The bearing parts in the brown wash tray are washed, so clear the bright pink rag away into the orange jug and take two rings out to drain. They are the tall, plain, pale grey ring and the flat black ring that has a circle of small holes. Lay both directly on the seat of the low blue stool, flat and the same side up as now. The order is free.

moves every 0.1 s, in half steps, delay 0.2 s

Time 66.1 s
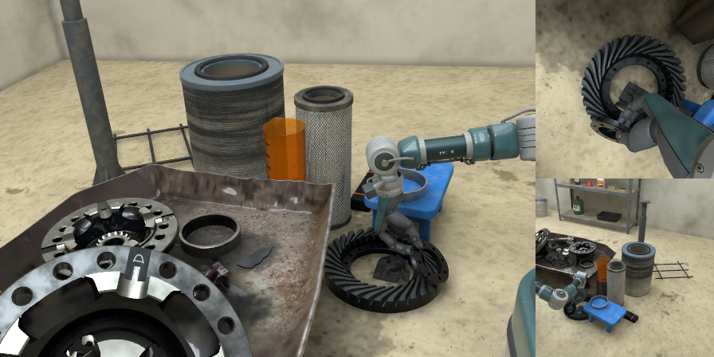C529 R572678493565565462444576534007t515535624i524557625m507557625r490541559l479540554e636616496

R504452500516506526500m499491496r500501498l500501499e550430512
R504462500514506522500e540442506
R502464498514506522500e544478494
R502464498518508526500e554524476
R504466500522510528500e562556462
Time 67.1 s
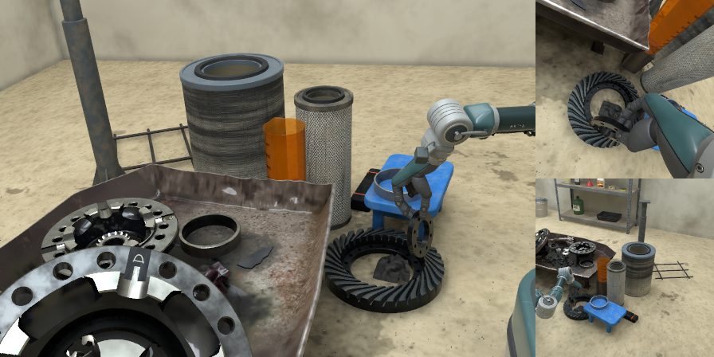C529 R573658494520597485425525561007t516535624i524557625m507557625r490542556l478542551e665608492

R502484500510504514500
hold
hold
hold
R500496500
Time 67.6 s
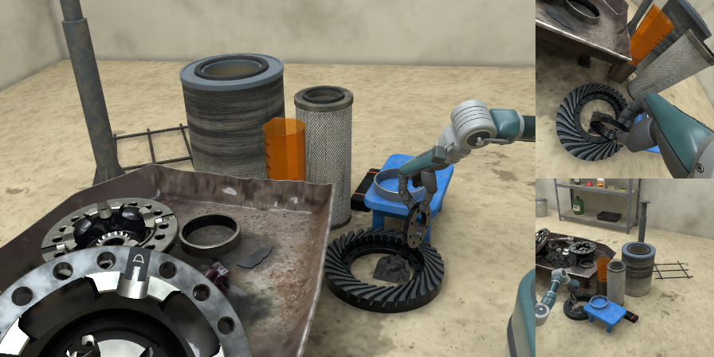C529 R573653494505600495426507567007t516535624i524557625m507557625r490542556l478542551e671614485

R500494500
R502482506502502500500
R506468510504504502500
R510450516504506504500
R514438522506508506500
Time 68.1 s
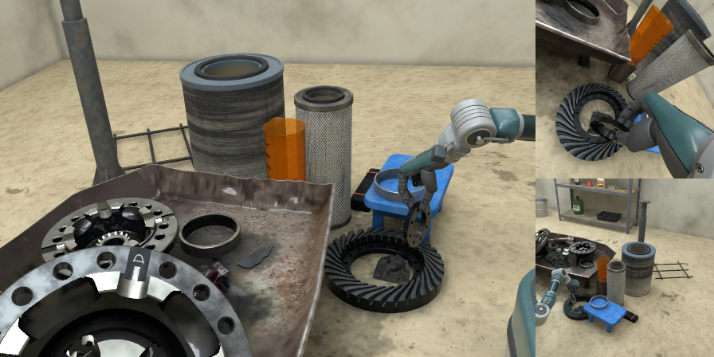C529 R573652495505600495426507567007t516535624i524557625m507557625r490542556l478542551e671614485

R520432538508510508500
R526436552508510508500
R528450568508510506500
R530468578508510504500
R530482586508510504500
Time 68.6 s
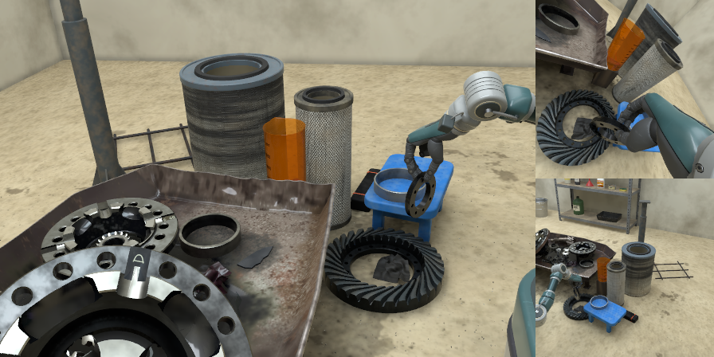C529 R577638503499600501431499573007t516535624i524557625m507557625r490542556l478542551e674615483

R532492588506510506500
R532496590506510506500
R530496588508510504500
R528498588508510504500
R526500588510508506500
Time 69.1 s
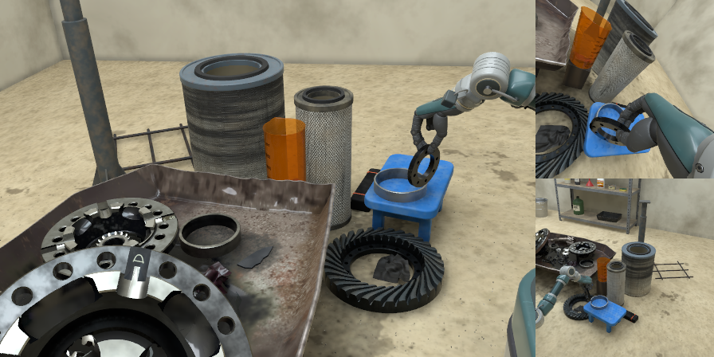C529 R585634526494600506438492578007t516535624i524557625m507557625r490542556l478542551e676617480

R524506590512506508500
R520510586516506512500
R514518580520504514500e504506492
R510522572524502514500e508504492
R506522564524500514500e506502494
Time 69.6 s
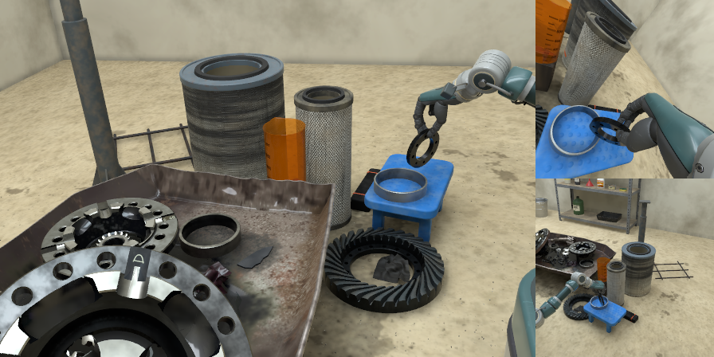C529 R591635550489598516445481581007t516535624i524557625m507557625r490542556l478542551e676618479

R502522556522500514500e506494500
R500518546518500512500e502494502
R500516536514500508500
R498510528512500508500
R500508522510500506500e496500502
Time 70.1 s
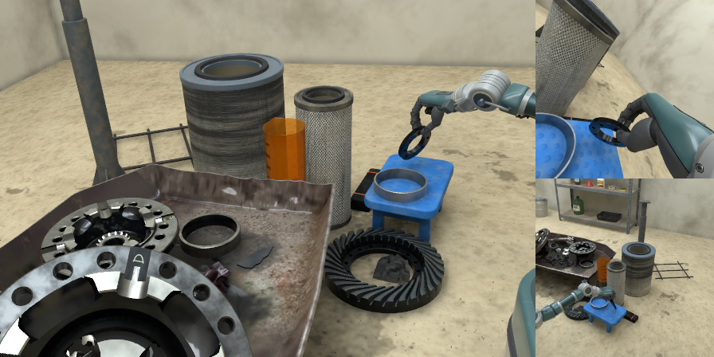C529 R592641568478592533449460576007t516536624i524557625m507557625r490542556l478542551e677617479

R500504512
hold
R500496498t503520492i498491497r499501500
hold
R500496498502500502500
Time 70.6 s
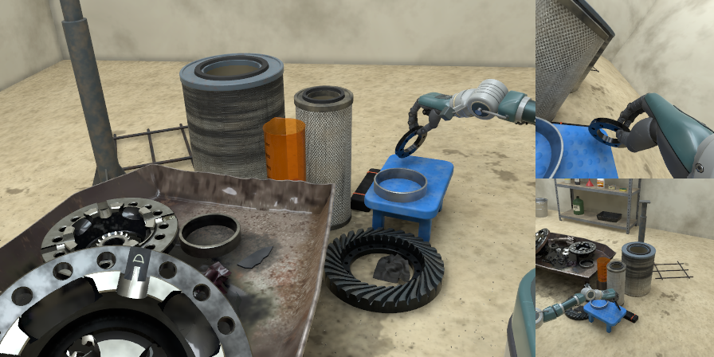C529 R592644573474589539451454574007t516536624i524557625m507557625r490542556l478542551e676617479

hold
R502500504
R504506512
R504512512
R502516506
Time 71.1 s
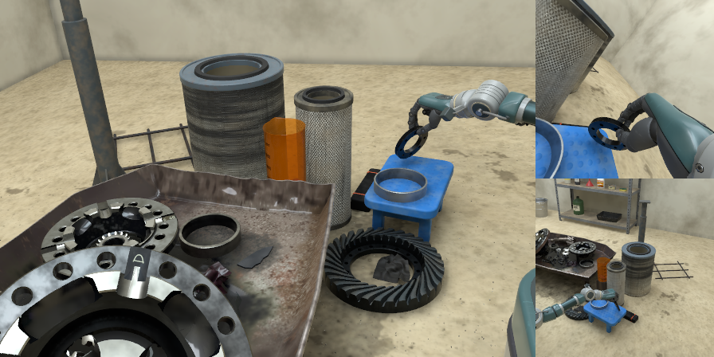C529 R592644573474588539451453573007t516536623i523558625m507558625r489543556l478542551e676618479

R500514500t502518493i499489496l500500499
R502510498
R502506496504500502500
R504508492506500502500
R508508488506500504500
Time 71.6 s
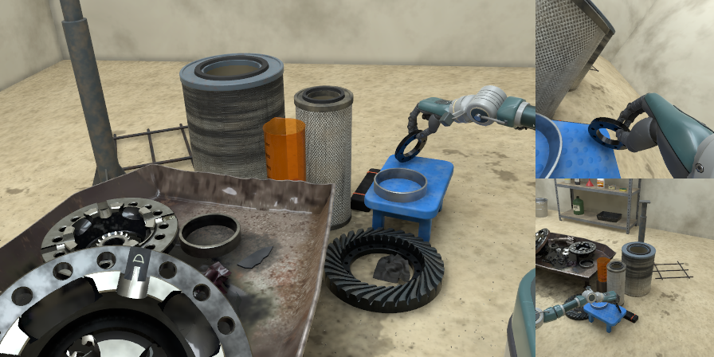C529 R592648575474588539451453573007t516536623i524558625m507558625r489543556l478542551e675618479

R510510486508500506500
R510512484510500506500
R512514480510500506500
R512516480510500508500
R512518478512500508500
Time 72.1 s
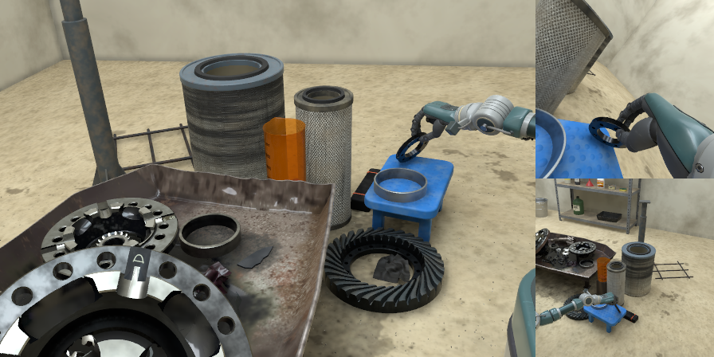C529 R594649572470584545453446570006t517536623i525558625m507558625r489543556l478542551e677624474

R512520480512500508500
R512520480510500506500
R508516486508500504500
R504510492t501520492i498491497m498492497
hold
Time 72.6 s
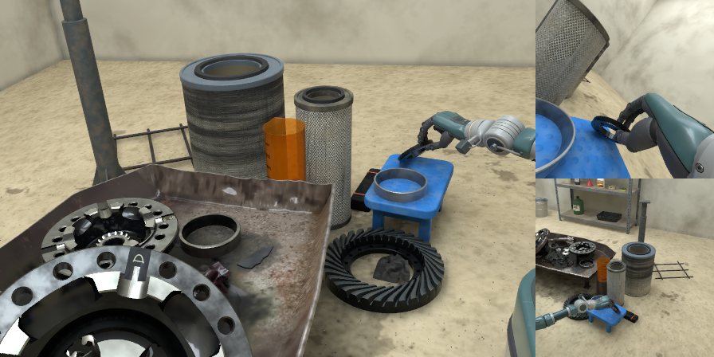C529 R597653567464577553458436564007t517535624i524557625m507557625r489543556l478542551e678633463

hold
hold
R502506496500500500500t501517494i498494497m500496498
R506512490502500502500t501514495i498495498m501497499
R508516488t500511497i499496499m501498500
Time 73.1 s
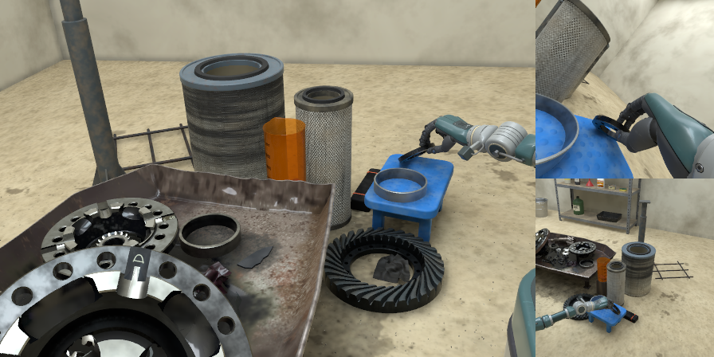C529 R598654566463575555458434562007t516534624i524557625m505556625r489543556l478542551e678634461

R508516488502500502500t500510497i499497499m500499500
R508516488t500509497
R506518488502500500500t500509497i500498499
R506518490t500508498i500498500m500499500l501500501
R506518492r500500501
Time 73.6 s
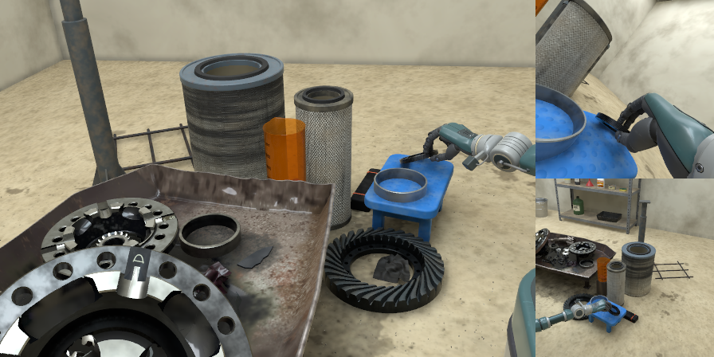C529 R600658563462574556459432561009t516533624i523558625m506557625r489543556l478542551e678637457

R504516492m500499500
R504516492i500498499r500499501l501500501
R502514494t499509497
R502512496r500499501
R500506498i499498500l500499501
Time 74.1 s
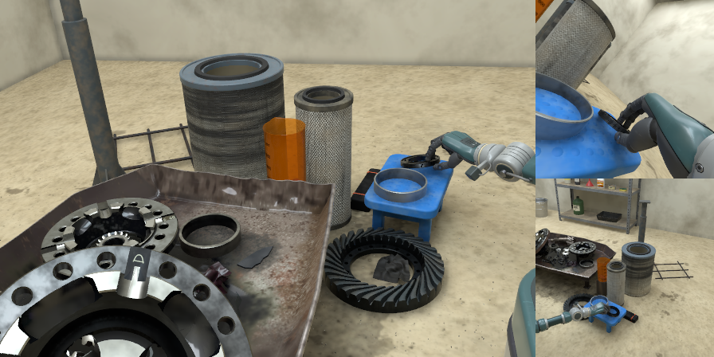C529 R602663561462573557459432561012t516531625i524558625m506559626r490542557l478542552e678639454

R500500500500498500500t500507498i499498500m500496498
hold
Rt500496502m500498500r500498508l501498507
R500500500t500499502i500497501m500497501
Rm500497501
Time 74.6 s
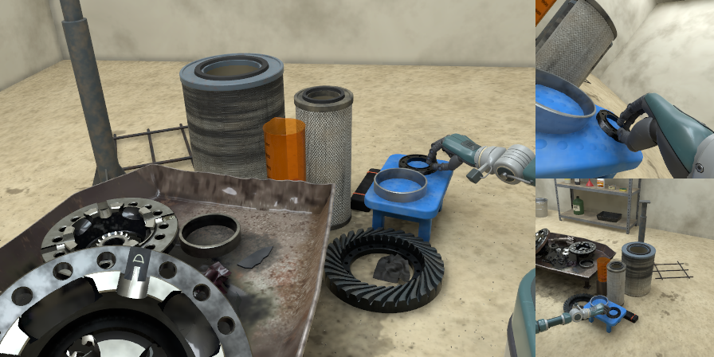C529 R602664561462573556459432561001t515539623i523556625m506555624r490542558l478540553e679638454

R500498500t500500501i500499500m500501500
R502486496498500498500t500493500i500509499m500511500
R504470492494500496500t500487500i500515500m500516500
R506456490490500492500t500483500i500519500m500519500
R508450490484500490500t500483500i500518500m500517500
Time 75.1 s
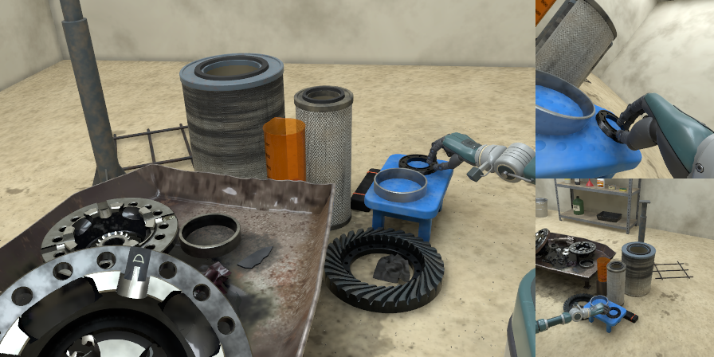C529 R602663561462574555458433561010t515534625i523559625m506559625r490540566l479539560e679638454

R506446494480502486500
R504446494474502482500
R504446494470500480500
R502444496470500480500
R502448496472500482500e504428552
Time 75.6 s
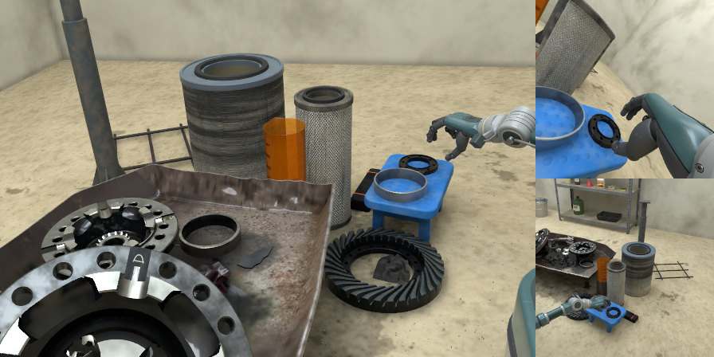C529 R604650558473587541452451572049t515515625i523579625m506579625r490540566l479539560e687625461

R500452496474500482500e490458542
R502458496476500484500e480480534
R502460498478500486500e474496530
R502466498482500488500e476496528
R500472498484500488500e478494526
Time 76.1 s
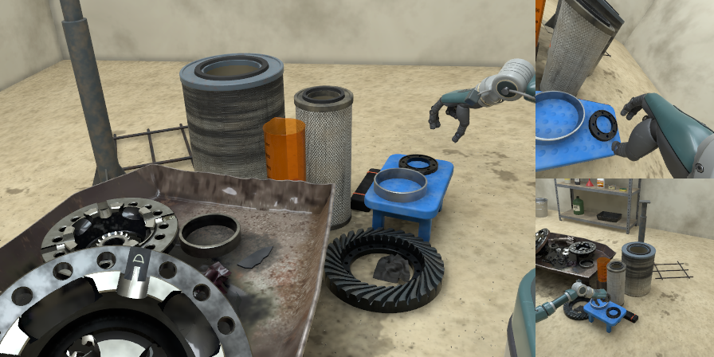C529 R605638556487597519446477581050t515514625i523580625m506579625r490540566l479539560e688609474

R500476498488500490500e480494522
R500480498490500492500e482498518
R502488498
R502494500498500498500
R500498500
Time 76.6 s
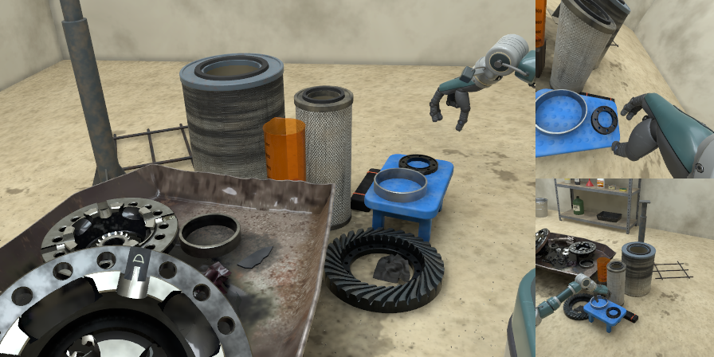C529 R605632555496600506444492583050t515514625i523580625m506579625r490540566l479539560e682608480

hold
hold
hold
hold
hold
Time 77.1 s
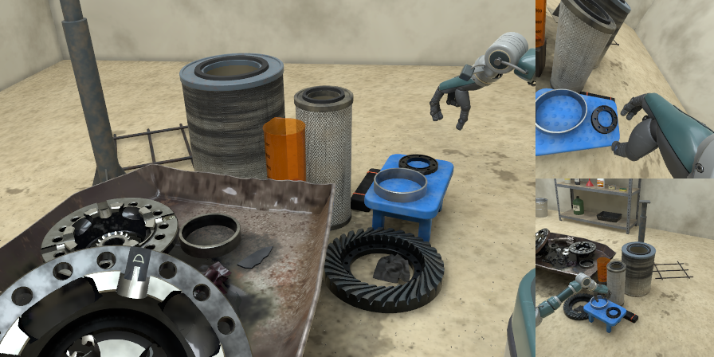C529 R606632555496600506444493583050t515514625i523580625m506579625r490540566l479539560e681608480

hold
hold
hold
hold
hold
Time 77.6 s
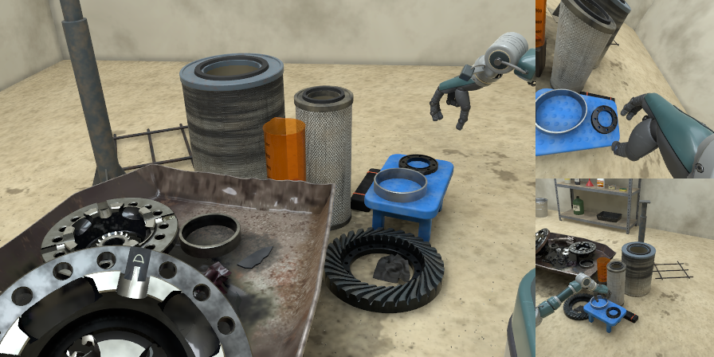C529 R606632555496600506444493583050t515514625i523580625m506579625r490540566l479539560e681608480

done
